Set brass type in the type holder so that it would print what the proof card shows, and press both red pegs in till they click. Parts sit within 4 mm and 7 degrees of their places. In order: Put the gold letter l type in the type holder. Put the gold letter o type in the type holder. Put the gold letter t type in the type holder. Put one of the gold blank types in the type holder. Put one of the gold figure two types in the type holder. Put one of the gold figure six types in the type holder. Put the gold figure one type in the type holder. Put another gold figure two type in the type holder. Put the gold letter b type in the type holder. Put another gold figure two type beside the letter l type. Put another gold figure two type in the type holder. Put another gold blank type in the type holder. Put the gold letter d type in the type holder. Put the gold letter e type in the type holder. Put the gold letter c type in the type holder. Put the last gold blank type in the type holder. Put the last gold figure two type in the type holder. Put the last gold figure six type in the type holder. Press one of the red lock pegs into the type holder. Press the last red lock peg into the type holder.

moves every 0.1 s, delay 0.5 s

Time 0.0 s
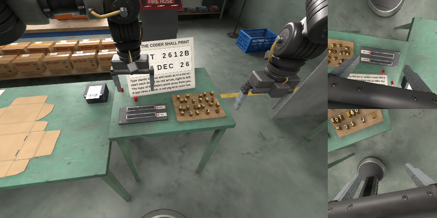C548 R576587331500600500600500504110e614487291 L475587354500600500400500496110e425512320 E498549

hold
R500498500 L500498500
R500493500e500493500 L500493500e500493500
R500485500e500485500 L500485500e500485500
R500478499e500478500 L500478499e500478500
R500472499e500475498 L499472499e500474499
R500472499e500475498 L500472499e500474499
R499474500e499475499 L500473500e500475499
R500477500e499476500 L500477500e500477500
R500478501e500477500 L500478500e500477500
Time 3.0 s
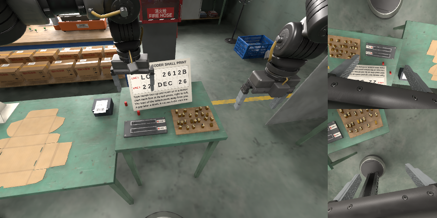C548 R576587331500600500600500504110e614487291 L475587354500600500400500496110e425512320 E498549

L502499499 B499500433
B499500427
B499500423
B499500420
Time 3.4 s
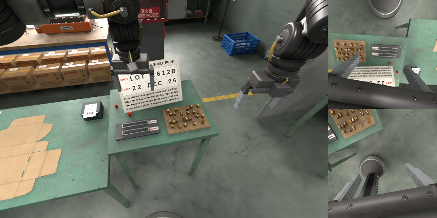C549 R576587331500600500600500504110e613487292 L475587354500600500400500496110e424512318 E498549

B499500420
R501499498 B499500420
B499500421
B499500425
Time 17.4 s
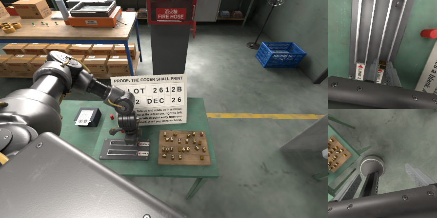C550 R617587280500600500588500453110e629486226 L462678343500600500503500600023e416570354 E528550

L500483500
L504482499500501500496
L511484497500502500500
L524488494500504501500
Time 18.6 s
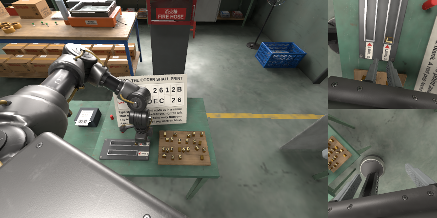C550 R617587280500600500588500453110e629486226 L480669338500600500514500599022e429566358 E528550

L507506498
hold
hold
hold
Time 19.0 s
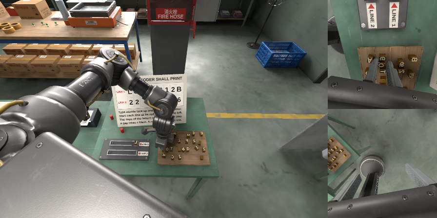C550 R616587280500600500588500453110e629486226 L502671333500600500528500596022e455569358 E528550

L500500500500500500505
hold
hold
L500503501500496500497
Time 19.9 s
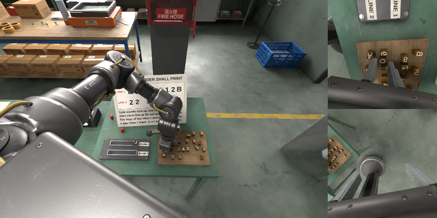C550 R616587280500600500588500453110e629486226 L505674333500600500530500595027e460571357 E528550

L500504500
hold
hold
L500500499500500500486
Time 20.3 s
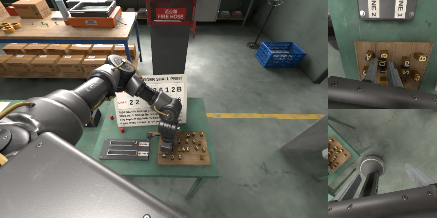C550 R616587280500600500588500453110e629486226 L505678333500600500523500597024e460575356 E528550

hold
hold
hold
L500499500
L500494500
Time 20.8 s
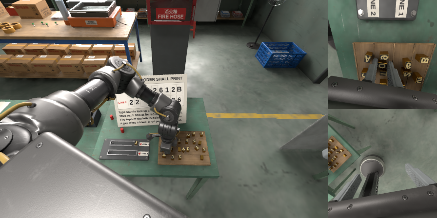C550 R617587280500600500588500453110e629486226 L505679333500600500523500597024e460576356 E528550

L500488500
L500482501
L499478501
L494480501500499500500e494484505
L486484502500498500500e487486505
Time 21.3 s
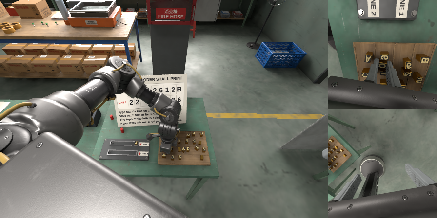C550 R616587280500600500588500453110e629486226 L505679333500600500523500597019e460576356 E528550

L473489505499496500500e473489505
L460491508499495500500e458490505
L449493510500494500500e447491503
L443496511500493500500e441492499
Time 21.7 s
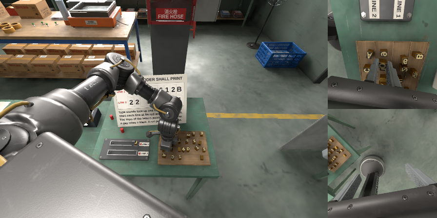C550 R616587280500600500588500453110e629486226 L505673333500600500523500597019e459572357 E528550

L442498512500493500500
L442501512500493500500
L446504510500494500500
L451507509500494500500
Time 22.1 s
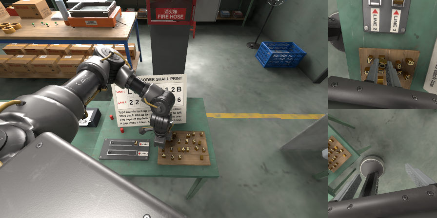C550 R616587280500600500588500453110e629486226 L496668335500600500519500598019e449567359 E528550

L465509507500495500500
L478509505
L490506503
hold
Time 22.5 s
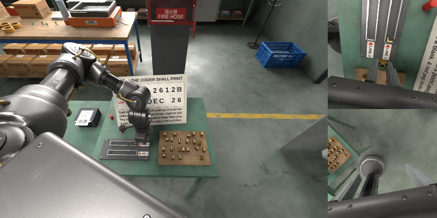C550 R617587280500600500588500453110e629486226 L474667339500600500510500600019e426565357 E528550

hold
hold
hold
L500506499
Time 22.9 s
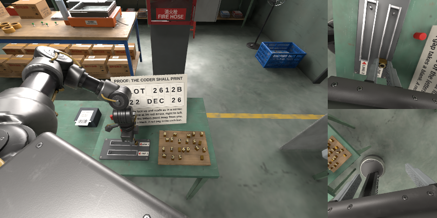C550 R617587280500600500588500453110e630486226 L459671342500600500503500600019e410565352 E528550

L501511499e506506501
L501514499e507505502
L501512500e504505501
L500511500
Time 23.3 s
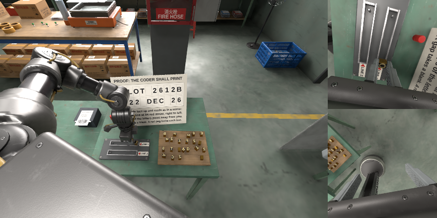C550 R616587280500600500588500453110e629486226 L458671343500600500503500600019e408565352 E528550

L500509500
L499506500
L500503500
hold
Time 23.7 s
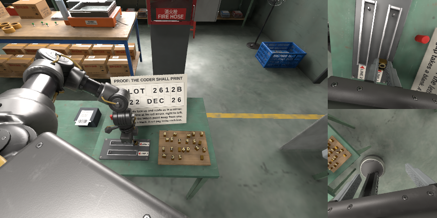C550 R617587280500600500588500453110e629486226 L458675342500600500503500600019e411567352 E528550

L500501500
hold
hold
hold
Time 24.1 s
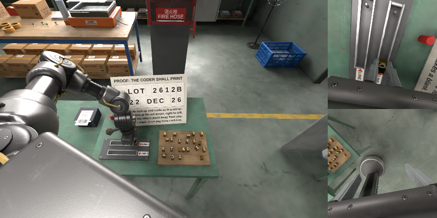C550 R617587280500600500588500453110e629486226 L458678343500600500503500600019e411569352 E528550

L500501500500500500514
hold
hold
hold
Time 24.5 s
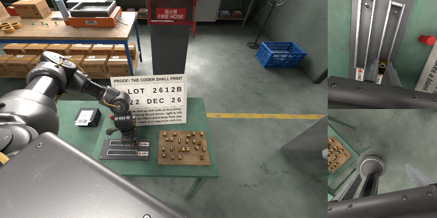C550 R616587280500600500588500453110e629486226 L458679343500600500503500600019e411569352 E528550

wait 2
L500497499
L500493500
L500488500
L500484500
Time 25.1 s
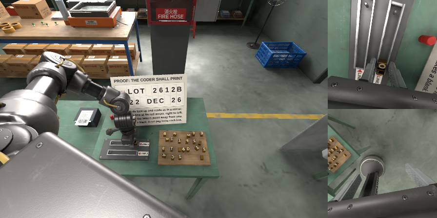C550 R616587280500600500588500453110e629486226 L458679342500600500503500600033e411569352 E528550

L503483499
L509485498
L522488497
L537491494500501500500
L550494492e552502515
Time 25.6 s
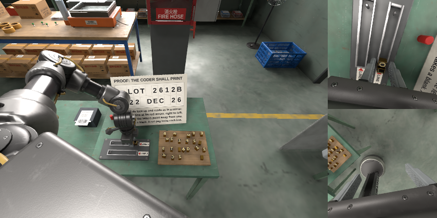C550 R617587280500600500588500453110e629486226 L458676342500600500503500600033e411568352 E528550

L559496491500502500500e564503514
L563499490500502501500e569504511
L564501489e569507505
L560504489500502500500e565509499
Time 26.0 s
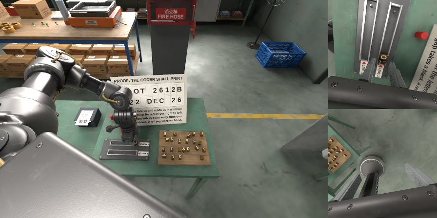C550 R617587280500600500588500453110e629486226 L462670342500600500503500600033e413565354 E528550

L557507490
L545510492
L531511494500501500500
L517509497
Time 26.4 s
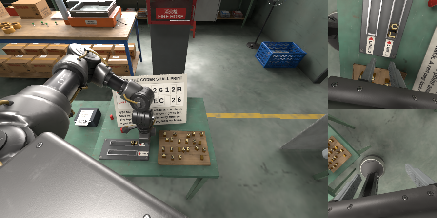C550 R616587280500600500588500453110e629486225 L483669338500600500505500600033e435566359 E528550

hold
hold
hold
hold
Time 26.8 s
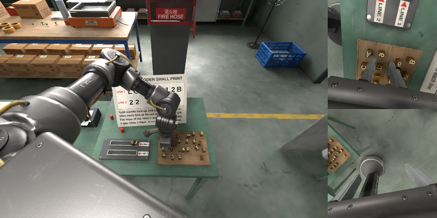C550 R616587280500600500588500453110e629486226 L505671335500600500507500600033e458570358 E528550

L500503500
L500507500
L500511500
L499513500
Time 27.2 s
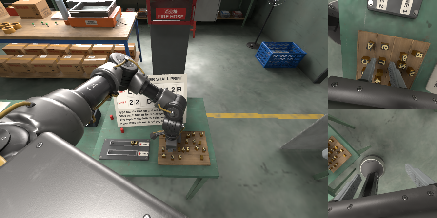C550 R616587280500600500588500453110e629486226 L510674334500600500508500600033e463573356 E528550

L499511500
L500508500
L501504500
hold
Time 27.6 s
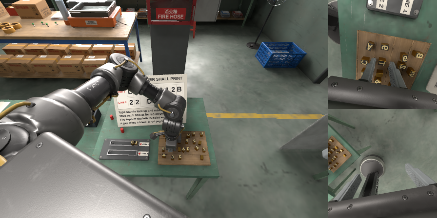C550 R616587280500600500588500453110e629486226 L510675334500600500508500600033e463573356 E528550

hold
L500500500500500500477
hold
hold
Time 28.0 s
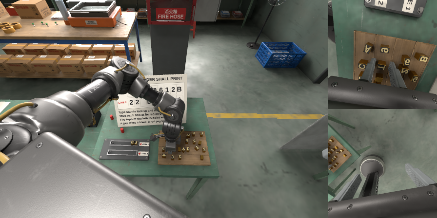C550 R617587280500600500588500453110e629486226 L509679334500600500508500600033e463576355 E528550

hold
L500499500
L500494500
L500488500
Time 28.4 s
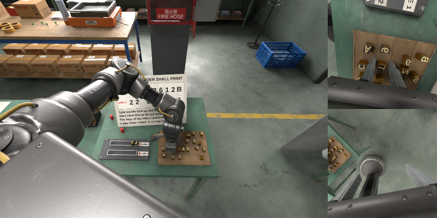C550 R616587280500600500588500453110e629486226 L510680334500600500508500600024e463577355 E528550

L500481500
L498478500e498483505
L494481501e494485505
L487486501e488488505
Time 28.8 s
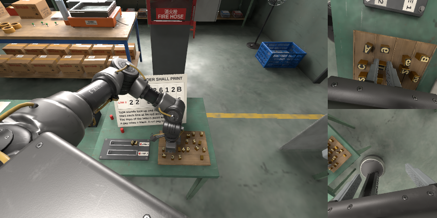C550 R616587280500600500588500453110e629486226 L510679334500600500508500600018e463577355 E528550

L474490503500499500500e474491506
L461491506e460490507
L450493508500499500500e450492505
L445494508499499500500e445491502
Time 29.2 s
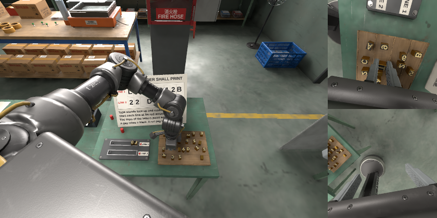C550 R616587280500600500588500453110e629486226 L509672334500600500508500600018e462573356 E528550

L442497508499498500500e441492498
L443498508500498500500e439491495
L443501509
L445503508500499500500
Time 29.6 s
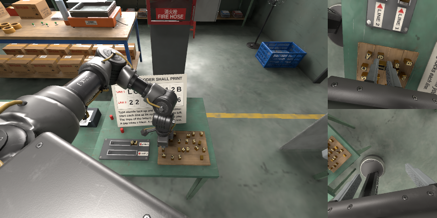C550 R616587280500600500588500453110e629486226 L498668336500600500507500600018e453568359 E528550

L447505508
L453506507500498500500
L464508505
L478508503
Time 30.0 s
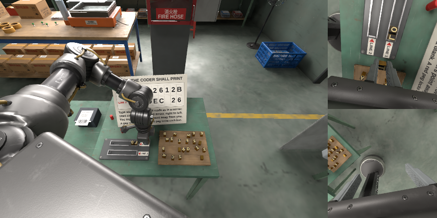C550 R617587280500600500588500453110e629487226 L476667339500600500505500600018e431565358 E528550

L491506501
L497502500
L500500500
hold
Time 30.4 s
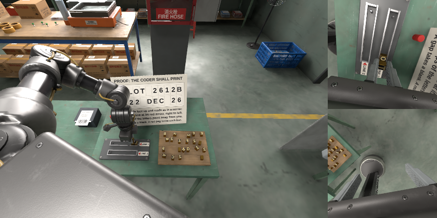C550 R617587280500600500588500453110e629487226 L456669342500600500503500600018e409564352 E528550

hold
L499506500
L499511500
L500514500
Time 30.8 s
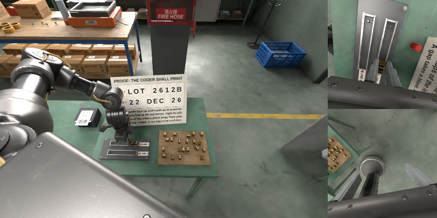C550 R616587280500600500588500453110e629486226 L452671343500600500503500600018e403565349 E528550

L501512500
L500511500e506504502
L500508500e505504501
L502505500e506502502
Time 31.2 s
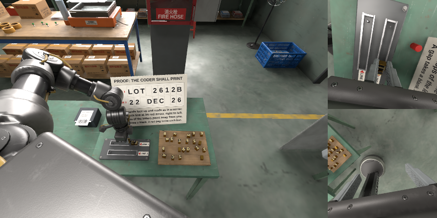C550 R617587280500600500588500453110e629486226 L452673343500600500503500600018e403565350 E528550

L505502500e506502502
L507501499e506503502
L506500499e505502502
L505500500
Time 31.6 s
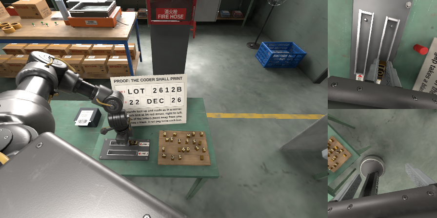C550 R616587280500600500588500453110e629486226 L452677343500600500503500600018e405568350 E528550

L504501500
hold
hold
hold
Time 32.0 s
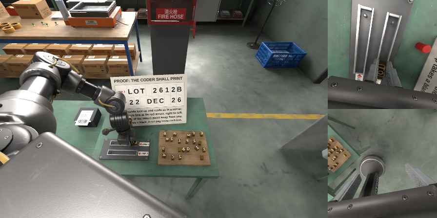C550 R617587280500600500588500453110e629486226 L454678343500600500503500600018e407568350 E528550

hold
L502500500500500500514
hold
hold
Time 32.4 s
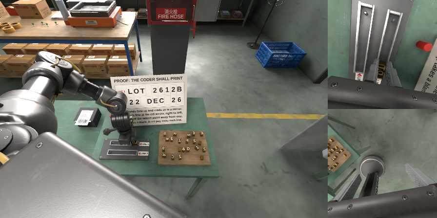C550 R617586280500600500588500453110e629486226 L455678343500600500503500600018e409569351 E528550

hold
hold
hold
L499498499
L500493499
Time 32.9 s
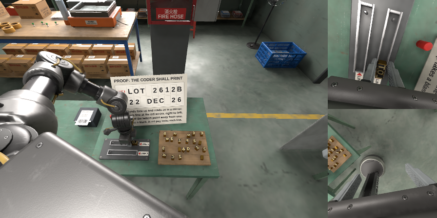C550 R617587280500600500588500453110e629486226 L455678343500600500503500600032e409569351 E528550

L500488500
L500483501
L504484499
L510487498
L523491495
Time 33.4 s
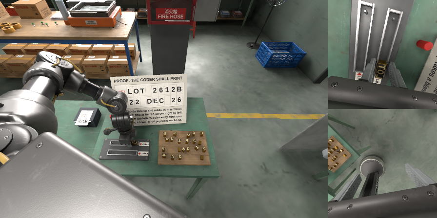C550 R617587280500600500588500453110e629486226 L455678343500600500503500600032e409569351 E528550

L538493492
L553494489
L561495487e564504516
L565496486e570504512
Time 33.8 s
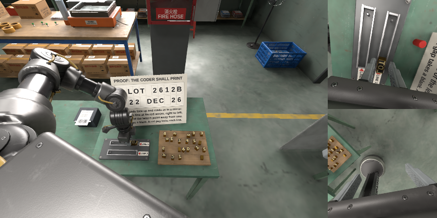C550 R617587280500600500588500453110e629486226 L455673343500600500503500600032e407565351 E528550

L566497486500501500500e572504507
L566498486e571505501
L566499486e569505496
L566501485e567506491
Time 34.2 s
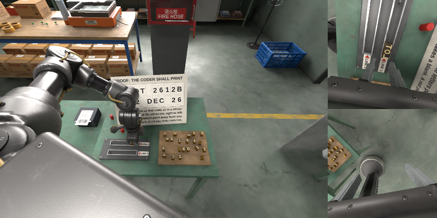C550 R617586280500600500588500453110e629486226 L469670340500600500503500600032e421566356 E528550

L566503485e564508486
L566504486e562507482
L566504486e560506478
L562505486e556506475
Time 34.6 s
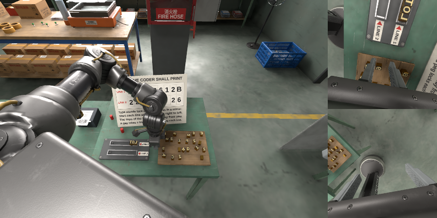C550 R616587280500600500588500453110e629486226 L494669334500600500504500600032e448568359 E528550

L558506487e551507473
L547507490e539506476
L533508493
L518506496
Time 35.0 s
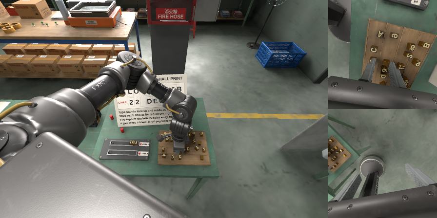C550 R616587280500600500588500453110e629486226 L520670329500600500503500600032e474571354 E528550

hold
hold
L499500501
hold
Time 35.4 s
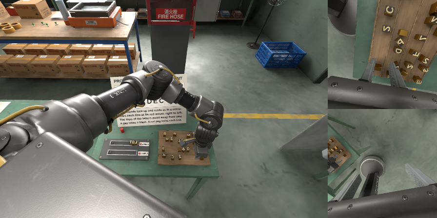C550 R616587280500600500588500453110e629486226 L543672324499600500504500600032e494573344 E528550

hold
L500503500500502500500
L499507500500504500500
L499511499
